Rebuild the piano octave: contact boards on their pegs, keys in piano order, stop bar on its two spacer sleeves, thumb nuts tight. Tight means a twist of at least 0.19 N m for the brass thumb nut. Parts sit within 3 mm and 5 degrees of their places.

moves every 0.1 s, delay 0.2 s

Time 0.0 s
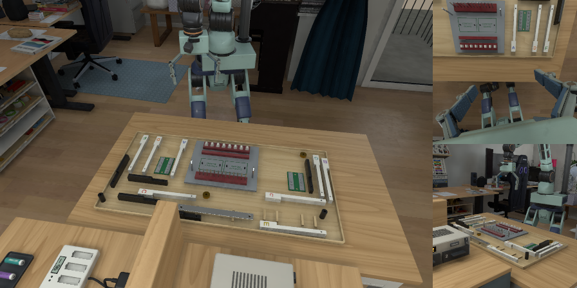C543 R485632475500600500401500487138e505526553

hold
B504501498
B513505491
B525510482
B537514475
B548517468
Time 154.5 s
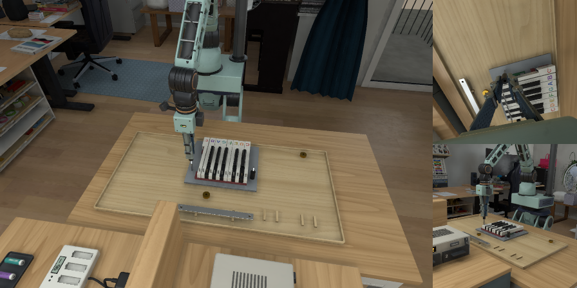C543 R481668419501600500515500599016e497539483

R500502500
R500503500
R500504500
R500504500
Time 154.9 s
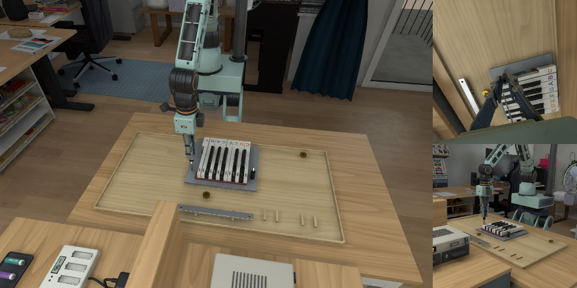C543 R482669419501600500515500599016e497539482

R500505500
R500505500
R500506500
R500506500
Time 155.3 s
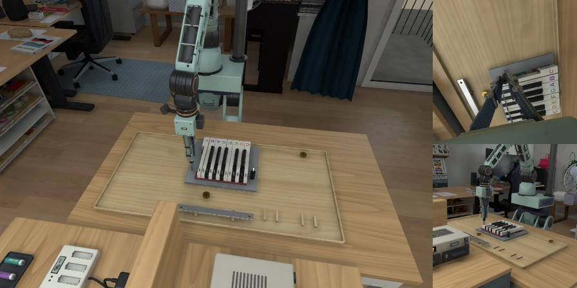C543 R482671419501600500515500599016e497540481

R500506500
R500505500
R500500500
hold
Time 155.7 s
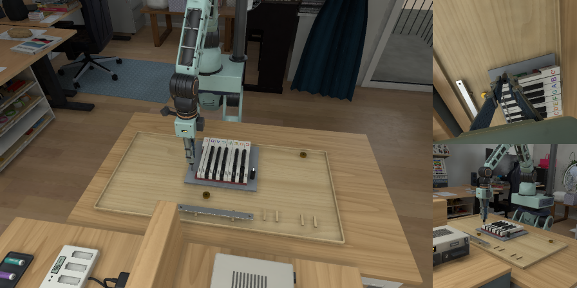C543 R482673419501600500515500599016e497541480

hold
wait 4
R500499499
hold
hold
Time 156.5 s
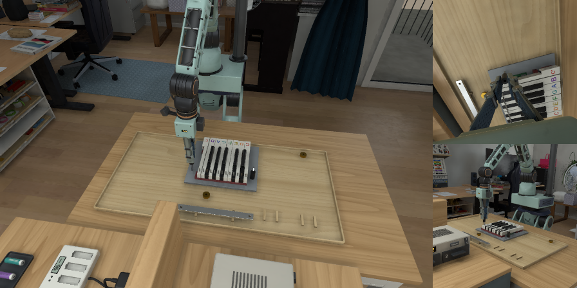C543 R482673419501600500515500599016e497541480

R499501499
R500501499
R501501499
R501501500
R501501501
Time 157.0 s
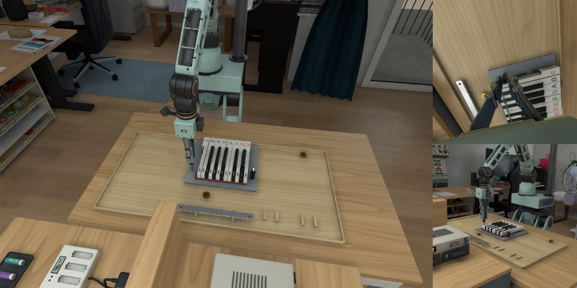C543 R481673419501600500515499599016e497541480

R500501501
hold
R499502500
R499502499
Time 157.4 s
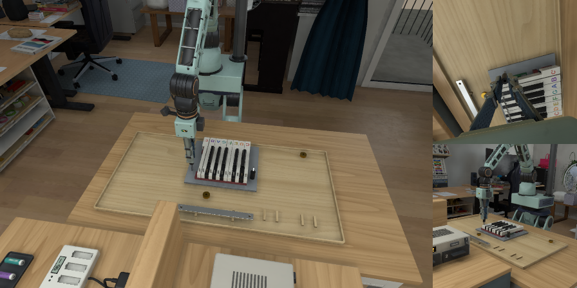C543 R482673419501600500515500599016e497541480

R500502499
R501502499
R501502500
R500503501
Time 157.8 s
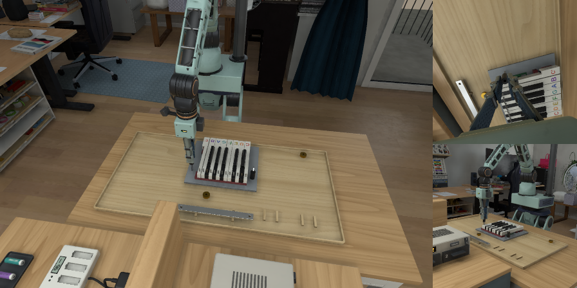C543 R482673419501600500515500599016e497541480

R500503500
hold
R500504500
hold
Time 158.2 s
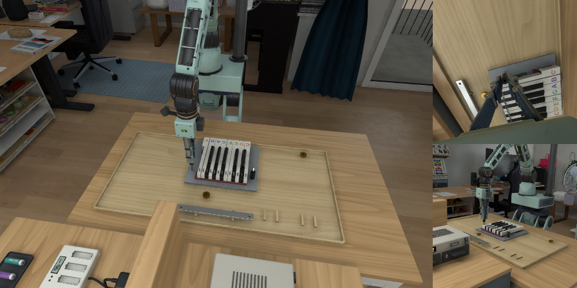C543 R482673419501600500515500599016e497541480

hold
R500511500
R500519500
R500526500
R500520500500500499500
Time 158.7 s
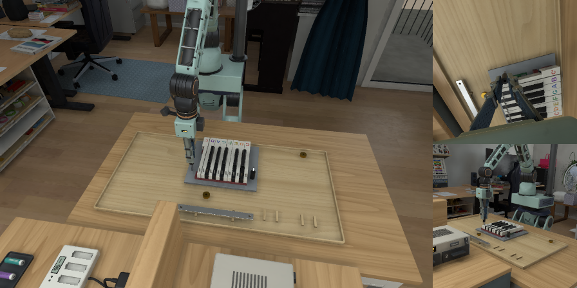C543 R482676419500600500515500599016e497542478

R500511500
R500508499
R500504499
R501501499
